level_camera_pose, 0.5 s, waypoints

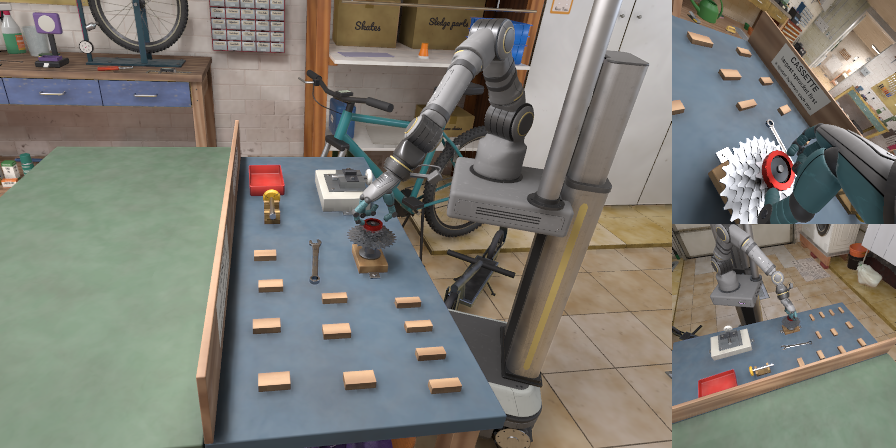R 110 479 873, 2 100 1, -93 2 -37, 30, tips 13 10 91, 13 69 91, 5 36 62. Base. Camera 1377, 3 48 87, 100 -6 0
R528620468502600501407502463030t500500500i500500500m500500500 B500500500

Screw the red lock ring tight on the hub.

R527621468500600500400500495030i499500500
